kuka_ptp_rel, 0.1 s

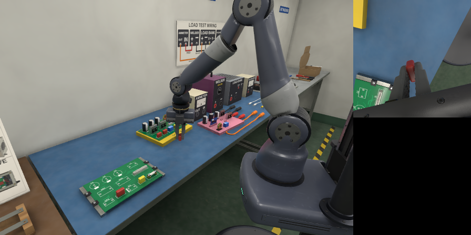R joints 17 30 103 0 46 68, 424 -115 122, 0 -1 -100, -100 -9 0, 12. Torso joints 493. Base. Camera 285 620 540, 19 -89 -41, -98 -21 1

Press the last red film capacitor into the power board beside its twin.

PTP_REL {A1 -3.31, A2 0.98, A3 -1.54, A4 -0.03, A5 0.60, A6 5.83}
GRIP(0.0)
